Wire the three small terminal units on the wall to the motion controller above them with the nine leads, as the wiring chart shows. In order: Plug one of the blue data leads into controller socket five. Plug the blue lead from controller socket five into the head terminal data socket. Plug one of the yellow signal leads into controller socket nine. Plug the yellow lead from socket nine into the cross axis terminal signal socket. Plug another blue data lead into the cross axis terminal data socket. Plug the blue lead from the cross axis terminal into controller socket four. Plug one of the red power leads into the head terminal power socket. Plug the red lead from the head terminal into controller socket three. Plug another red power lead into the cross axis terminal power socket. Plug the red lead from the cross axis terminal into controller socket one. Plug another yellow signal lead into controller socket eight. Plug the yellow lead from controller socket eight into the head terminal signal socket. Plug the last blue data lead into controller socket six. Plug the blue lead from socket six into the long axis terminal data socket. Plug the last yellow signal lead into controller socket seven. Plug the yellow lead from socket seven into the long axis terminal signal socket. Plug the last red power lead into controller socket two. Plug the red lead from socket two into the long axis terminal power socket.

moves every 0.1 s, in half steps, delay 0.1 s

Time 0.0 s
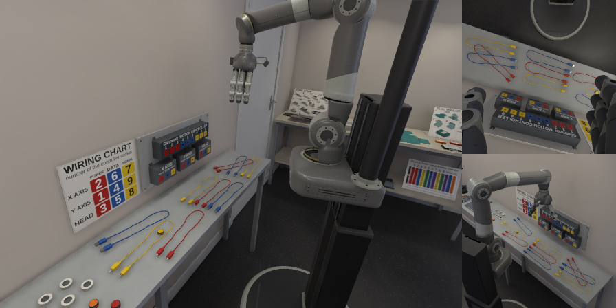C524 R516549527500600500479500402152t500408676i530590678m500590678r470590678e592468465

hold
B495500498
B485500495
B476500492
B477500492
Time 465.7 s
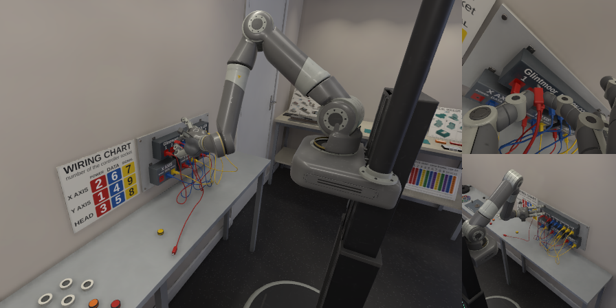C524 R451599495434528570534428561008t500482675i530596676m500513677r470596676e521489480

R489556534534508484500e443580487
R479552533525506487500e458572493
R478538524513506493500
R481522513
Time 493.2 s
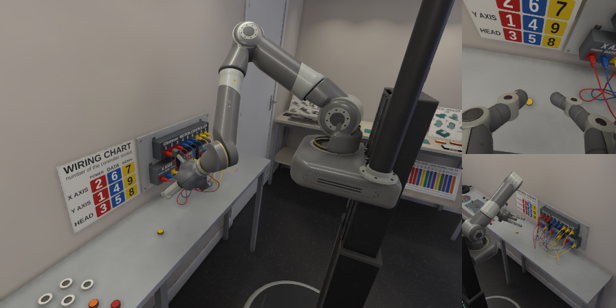C524 R452621439435569532538493592033t500471676i530624657m500527678r470622659e514495476

R503492490
hold
R500500500
hold
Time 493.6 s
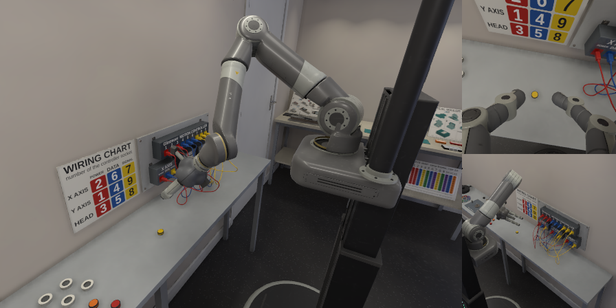C524 R454618434438574528536495593039t500467676i530624657m500530678r470622659e516492476

hold
hold
hold
hold
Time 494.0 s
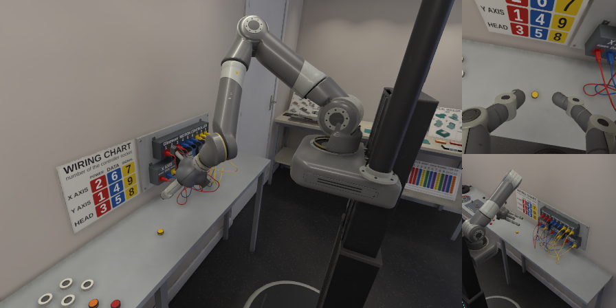C524 R454618434438574528536495593040t500467676i530624657m500530678r470622659e516492476

hold
hold
hold
hold
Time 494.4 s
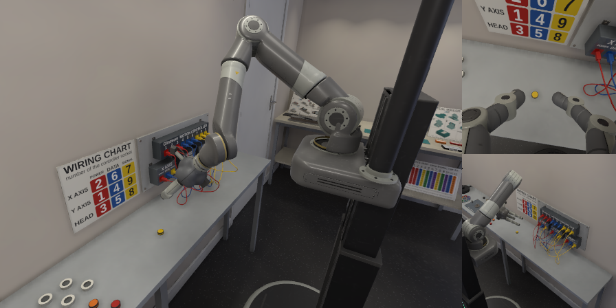C524 R454618434438574528536495593040t500467676i530624657m500530678r470622659e516492476

done
